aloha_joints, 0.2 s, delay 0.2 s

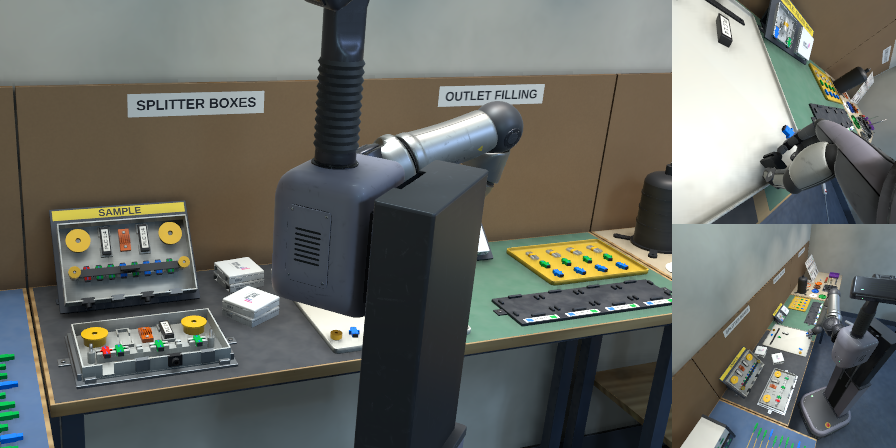R joints 58 129 41 130 0 55 -25, 14 -456 22, 0 0 -100, -16 -99 0, 13, tips 13 21 105, 13 57 105, 5 36 62, -8 34 55. Torso joints 834. Base. Camera -486 1126 857, 40 -85 -36, -89 -44 6
[1.011, 2.256, 0.717, 2.277, -0.001, 0.951, -0.429, 0.17, 0.013, 0.021, 0.105, 0.013, 0.057, 0.105, 0.005, 0.036, 0.062, -0.008, 0.034, 0.055, 0.834, 0.000, 0.000, 0.000]

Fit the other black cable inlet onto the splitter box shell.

[0.990, 2.275, 0.740, 2.296, 0.007, 0.948, -0.441, 0.03, 0.012, 0.028, 0.105, 0.013, 0.052, 0.105, 0.005, 0.036, 0.063, -0.008, 0.034, 0.055, 0.834, 0.000, 0.000, 0.000]
